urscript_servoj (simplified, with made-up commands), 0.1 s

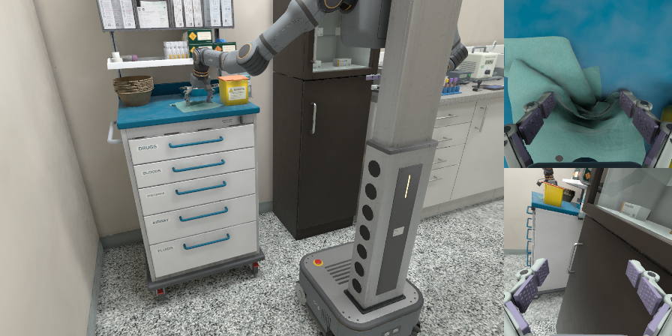R joints 2 42 61 133 -83 55, 476 -332 1025, 44 90 -7, 88 -41 26, 106. L joints 23 42 65 40 -71 -6, 573 544 986, 37 8 -93, 20 -98 -1, 100. Torso joints 871. Camera -858 805 1297, 86 -31 -41, -35 -94 -3
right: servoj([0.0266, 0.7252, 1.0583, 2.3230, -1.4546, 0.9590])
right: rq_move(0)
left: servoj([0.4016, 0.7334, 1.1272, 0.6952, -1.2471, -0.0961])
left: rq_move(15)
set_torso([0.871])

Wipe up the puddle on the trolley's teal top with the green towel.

right: servoj([0.0283, 0.7241, 1.0586, 2.3209, -1.4538, 0.9607])
left: servoj([0.3802, 0.7429, 1.1413, 0.7096, -1.2406, -0.0884])
left: rq_move(19)
